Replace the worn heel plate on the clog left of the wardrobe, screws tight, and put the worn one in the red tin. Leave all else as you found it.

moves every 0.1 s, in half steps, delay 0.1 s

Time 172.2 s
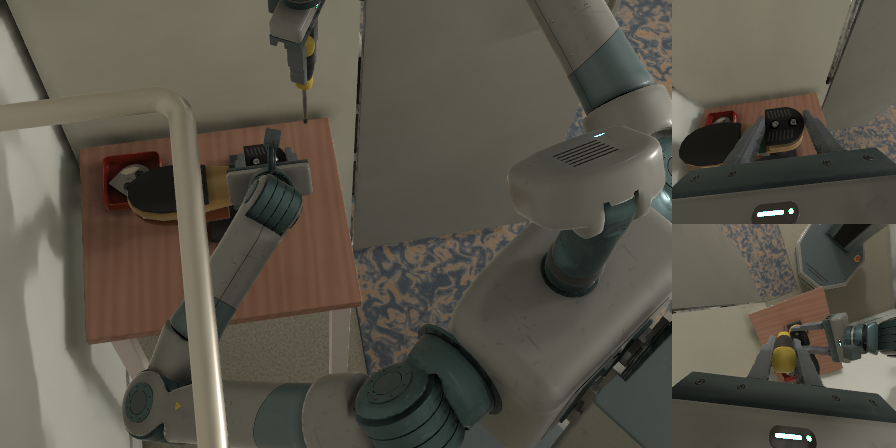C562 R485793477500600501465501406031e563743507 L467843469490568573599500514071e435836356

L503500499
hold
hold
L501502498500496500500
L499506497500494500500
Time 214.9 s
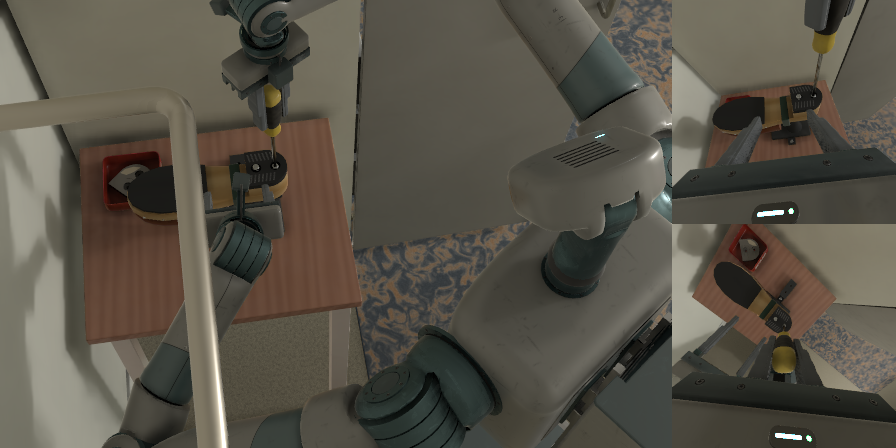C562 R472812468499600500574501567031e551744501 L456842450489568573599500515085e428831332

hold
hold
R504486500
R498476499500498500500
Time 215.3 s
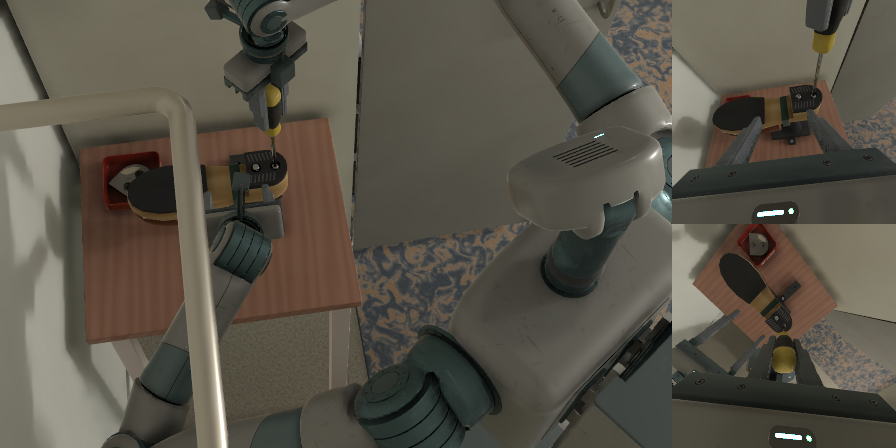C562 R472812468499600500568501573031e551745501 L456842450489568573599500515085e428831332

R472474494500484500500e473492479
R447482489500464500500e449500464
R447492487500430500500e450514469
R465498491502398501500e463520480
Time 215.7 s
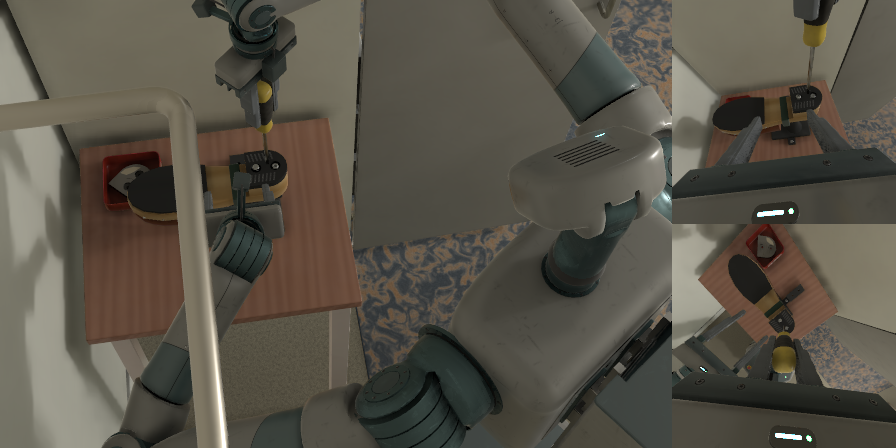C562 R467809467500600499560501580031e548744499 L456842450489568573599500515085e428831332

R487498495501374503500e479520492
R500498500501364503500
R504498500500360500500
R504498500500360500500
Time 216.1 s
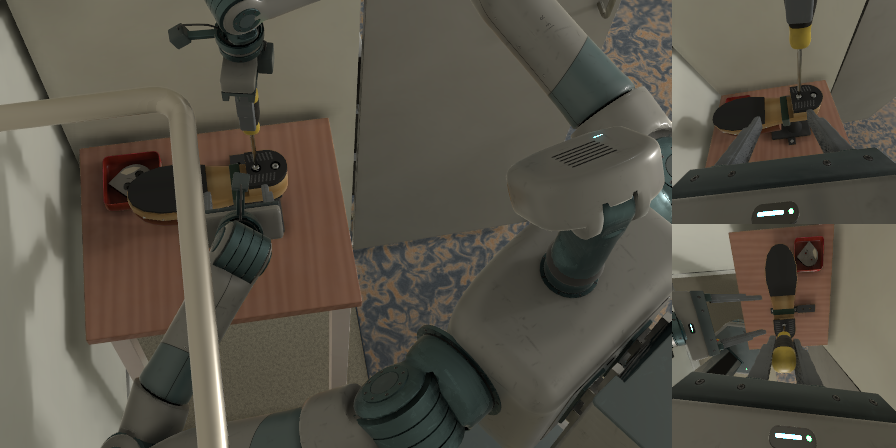C562 R464809466500600500498500600031e543747496 L456842450489568573599500515085e428831332

R502498501502358501500e490518498
R503498499500358500500
R504498500502358501500
R504496500500358500500
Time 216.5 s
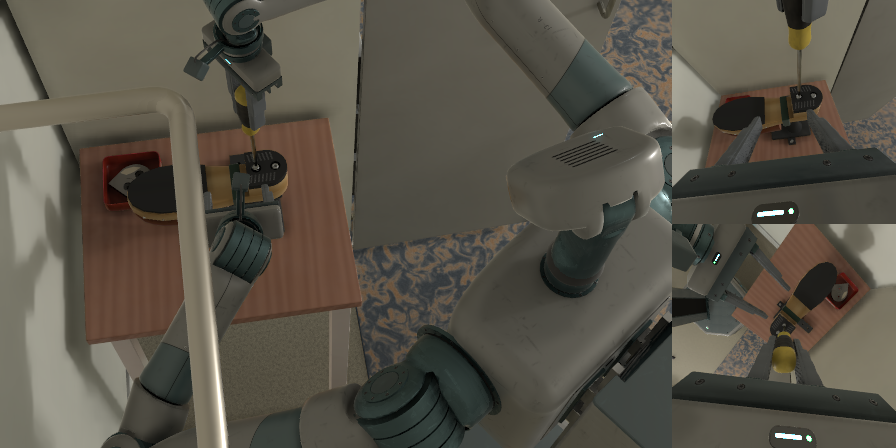C562 R463809466500600500429500570031e543750497 L456842450489568573599500515085e428831332

R504496500500358500500e496518500
R504498500500358500500
R502498501502358501500
R503498499501358503500e496514500
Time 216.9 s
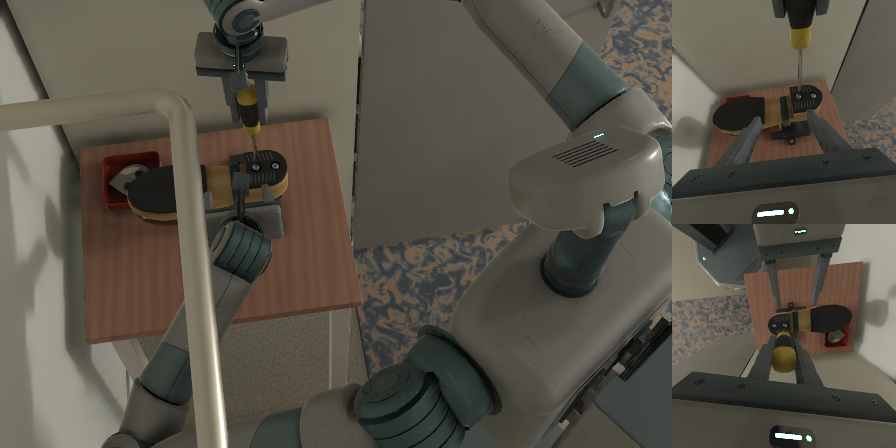C562 R464809466501600500400501500031e542753497 L456842450489568573599500515085e428831332

R503498499500358500500
R504498500500358500500
R504498501500358500500e499514502
R502498501500358500500
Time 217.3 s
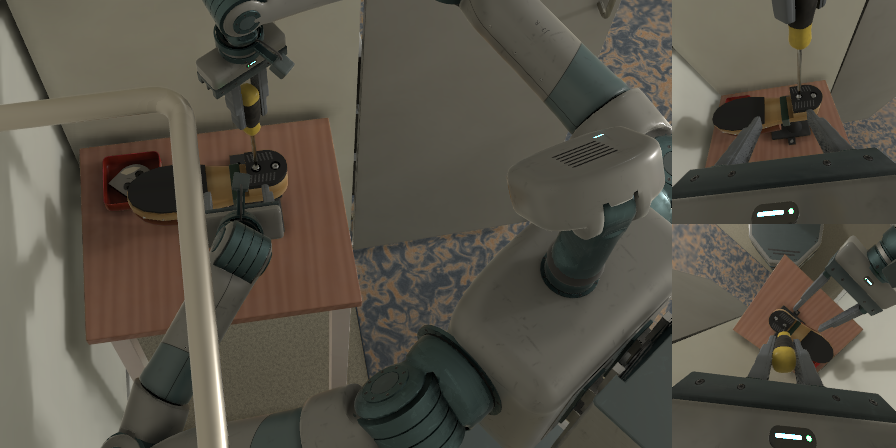C562 R464809466500600501428501430031e541755497 L456842450489568573599500515085e428831332

R502498501500358500500
R503496499500366500500e496510499
R504496500500402500500
R504496500500444500500
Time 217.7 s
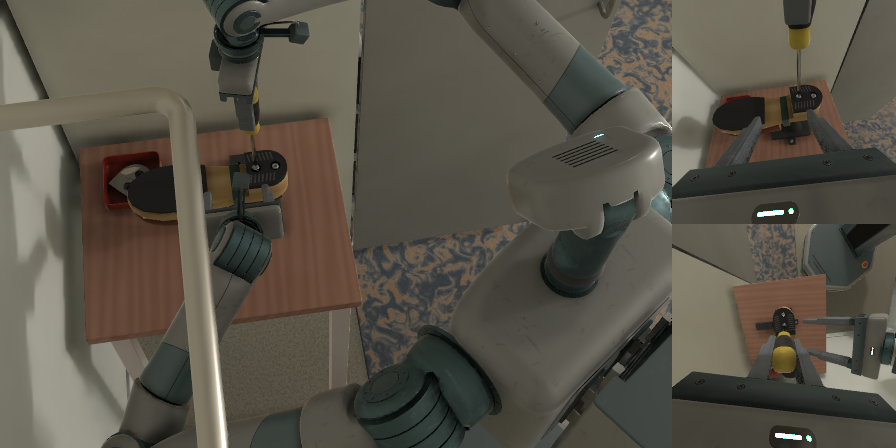C562 R463809467500600501496501400031e541757497 L456842450489568573599500515085e428831332

hold
R504498500499492502500
hold
hold
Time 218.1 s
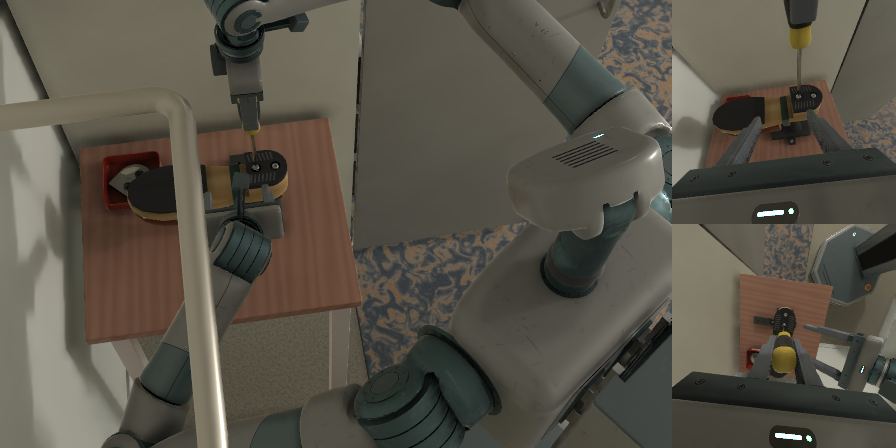C562 R464809466500600501512501401031e541757497 L456842450489568573599500515085e428831332

R502498501500500500500
hold
hold
hold
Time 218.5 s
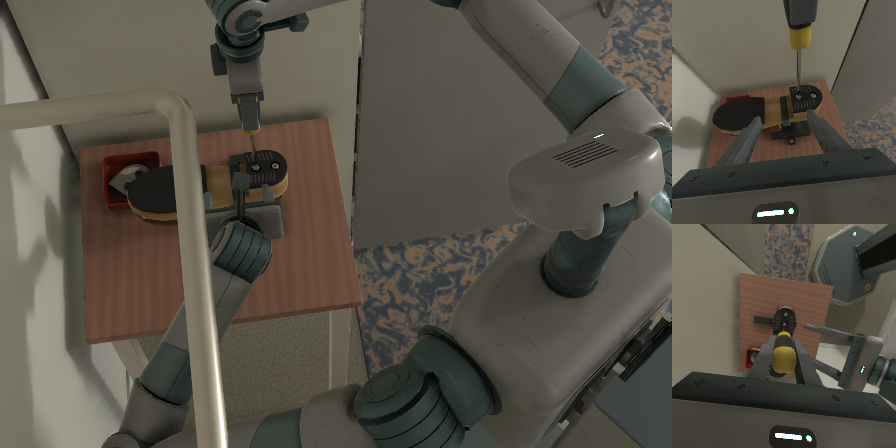C562 R463809467499600501512501401031e542757497 L456842450489568573599500515085e428831332

R504500500
R504502500
R504502500500494500500
R503500499500490500500
R503504499500488500500
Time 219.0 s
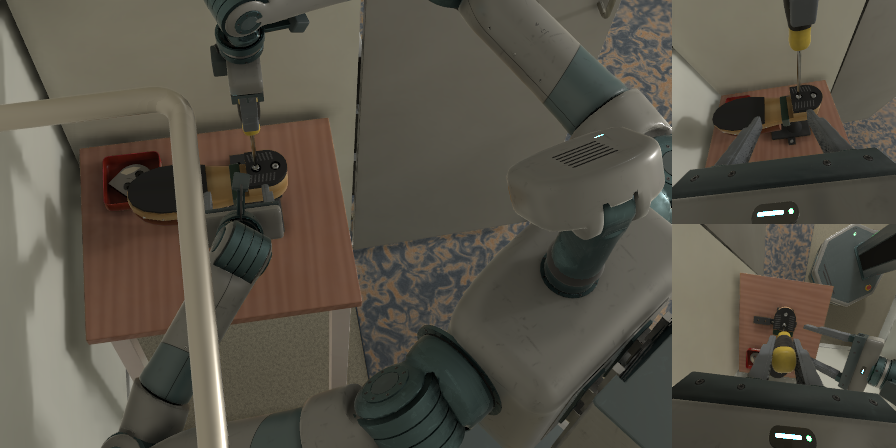C562 R463810467499600501513501401031e542758497 L456842450489568573599500515085e428831332

R503510499500500500500
R504512500500540500500
R504508500500586500500e500500500
R504508501500622500500e502498501
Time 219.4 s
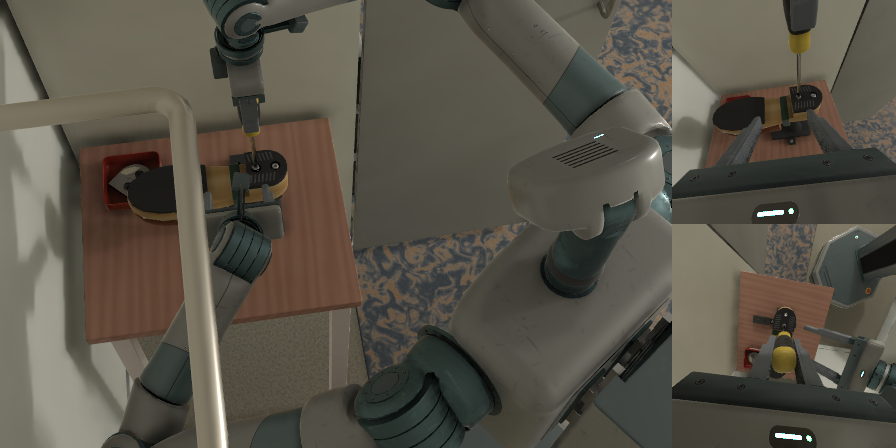C562 R463811466500600501513501401031e541758497 L456842450489568573599500515085e428831332

R504506501500640500500e502496501
R502506501500646500500
R502506501500648500500e499494497
R502506501500648500500
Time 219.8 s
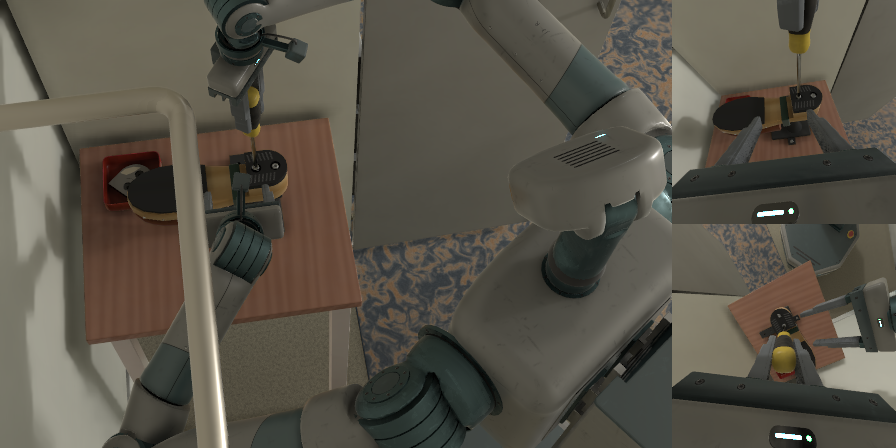C562 R464811466500600501447500415031e542757498 L456842450489568573599500515085e428831332

R504506501500648500500
R504506500500648500500e501488498
R504506501500648500500
R504506500501646498500
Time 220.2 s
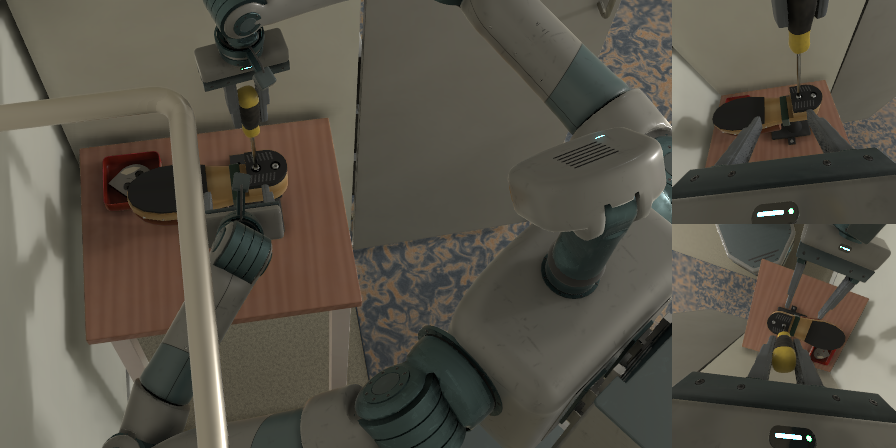C562 R463811466500600500402500479031e542755497 L456842450489568573599500515085e428831332

R504506500501646498500
R504506500501648498500e501492498
R504506500501648498500
R504506500498648499500e501488498
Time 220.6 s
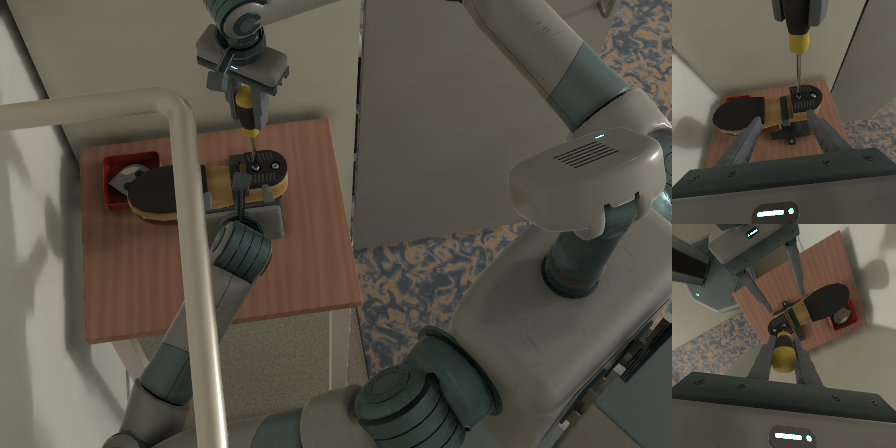C562 R463811466500600500417500555031e542753497 L456842450489568573599500515085e428831332

R504506500498648499500
R504506500498648499500e500484496
R504506500499648497500
R504506500499648497500
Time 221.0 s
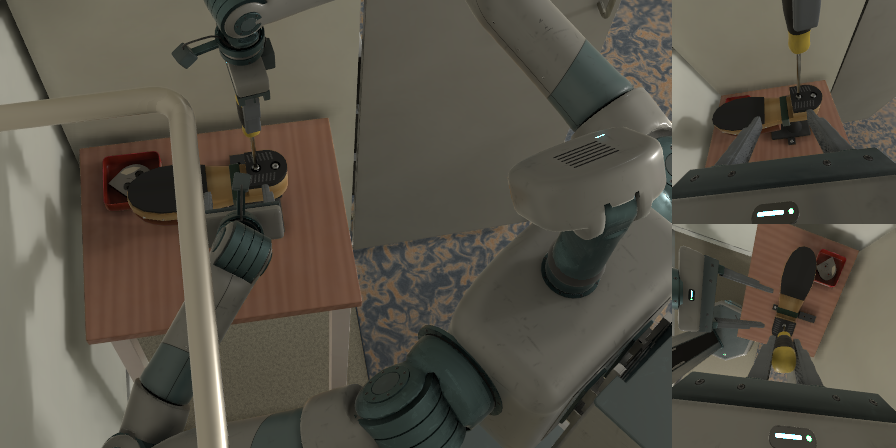C562 R463811466499600500481500598031e543750497 L456842450489568573599500515085e428831332

R504506500498648499500e498484495
R504506500498648499500
R504506500498648499500
R504506500498648499500e500484496
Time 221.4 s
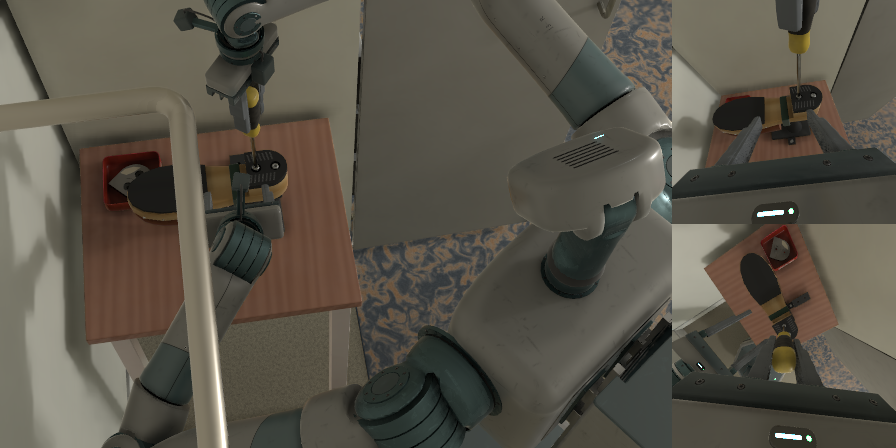C562 R463811467499600500557500582031e543747496 L456842450489568573599500515085e428831332

R503506499498648499500
R503506499498646499500e502480494
R503506499498646499500
R503506499498648499500e503478492
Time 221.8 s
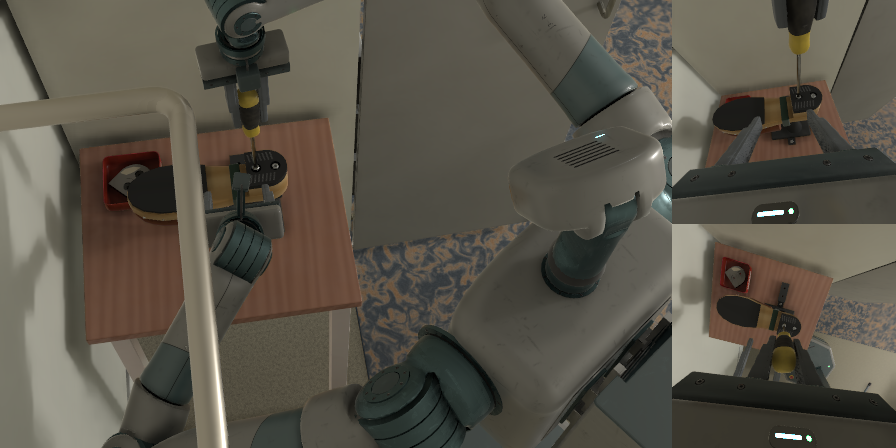C562 R463811467499600500599501516031e544743496 L456842450489568573599500515085e428831332

R503506499500640500500
R503498499500604500500
R503492497500552500500
R504490500499480502500
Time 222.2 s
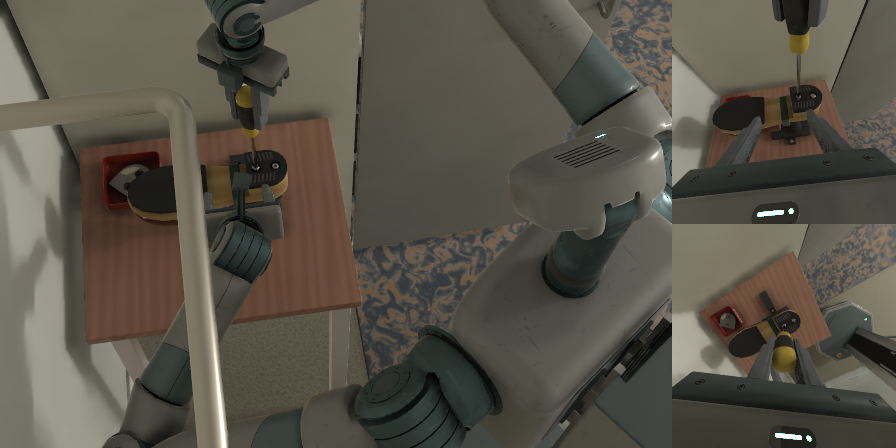C562 R463811467500600500584501445031e544739494 L456842450489568573599500515085e428831332

R504490500499418502500e498516506
R504492500499376502500e497522508
R504494500500358500500e495528507
R503496499500352500500
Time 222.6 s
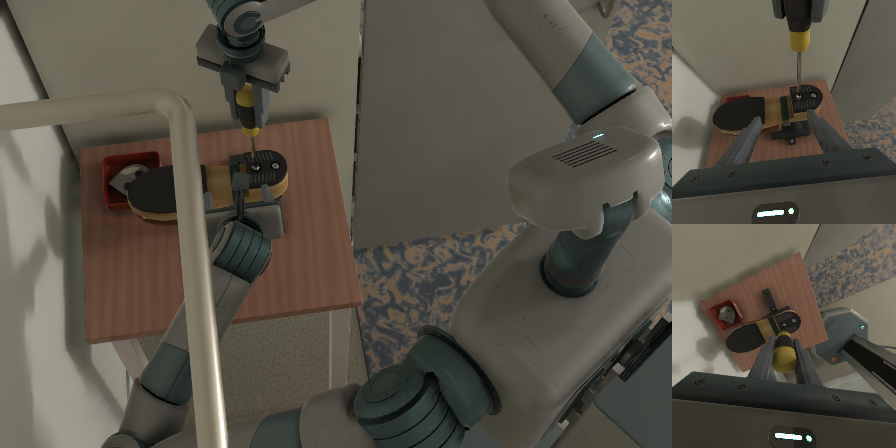C562 R463810467499600500595501469031e545740495 L456842450489568573599500515085e428831332

R503498499500350500500e492532505
R502498501500348500500
R504498500500348500500
R504498500502348501500e491524501
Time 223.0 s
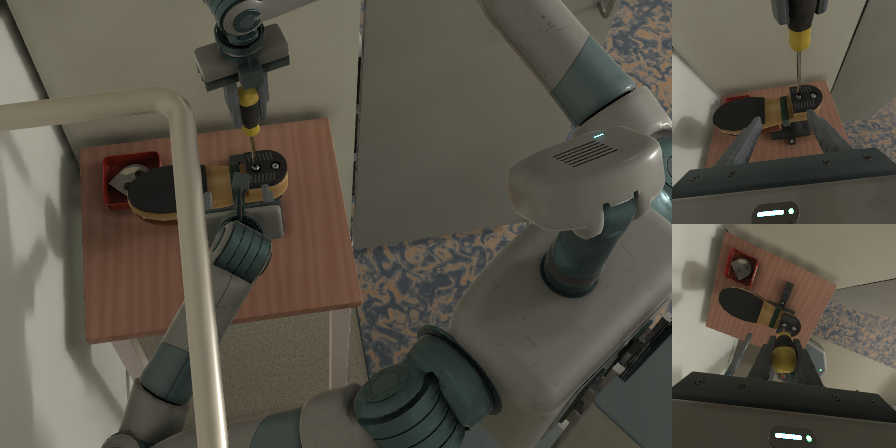C562 R463810466500600499588501547031e544745496 L456842450489568573599500515085e428831332

R504498500502348501500
R504498500502348501500
R504498500500348500500e495524502
R504498500500348500500
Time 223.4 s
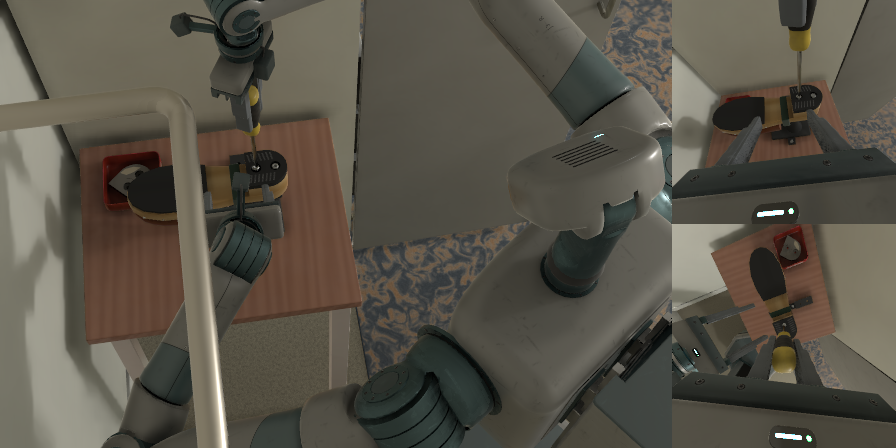C562 R463810466500600500524500597031e543748496 L456842450489568573599500515085e428831332

R503498499500348500500e494518500
R503498499500348500500
R503498499500348500500
R503498499500348500500e497520501
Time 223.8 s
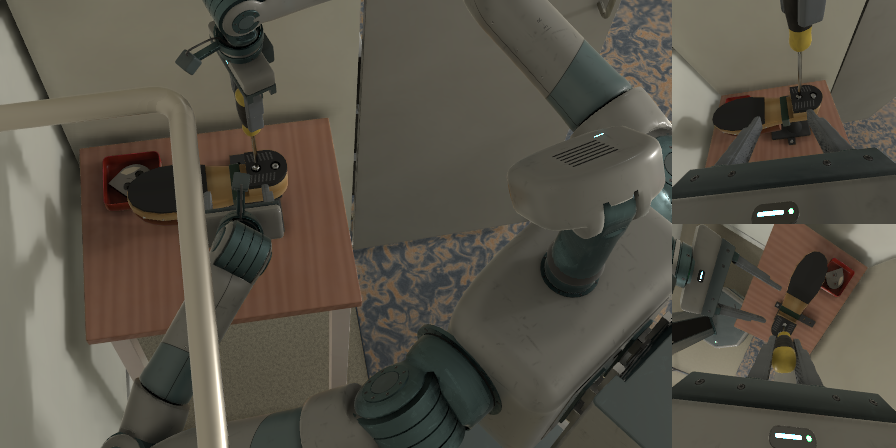C562 R464810467501600500445500583031e542751497 L456842450489568573599500515085e428831332

R504498501502348501500
R504498501499348502500e497514501
R504498500499348502500
R504498500500348500500
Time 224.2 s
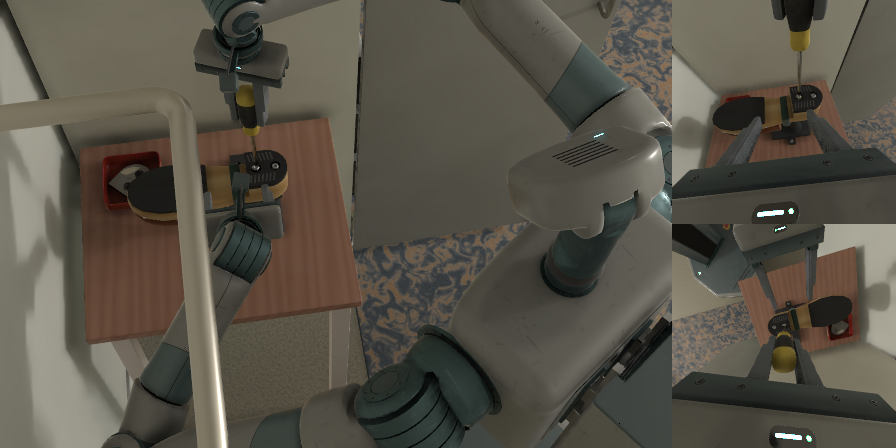C562 R463810466501600501401500516031e542754497 L456842450489568573599500515085e428831332

R503498499500348500500e494514498
R502498501500348500500
R503498499500354500500
R503504499499392502500
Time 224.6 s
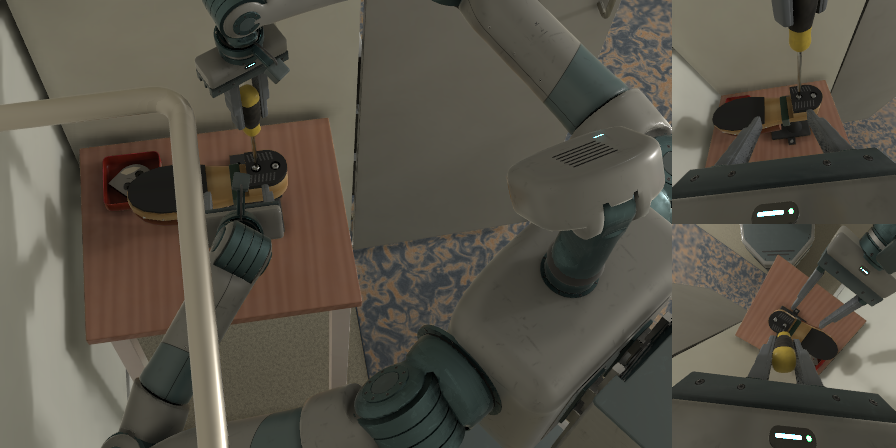C562 R463810467500600501422501438031e541756497 L456842450489568573599500515085e428831332

R504510500499446502500
R504512501499522502500e501504503
R504508501500584500500e502498501
R502506501500626500500e497490497
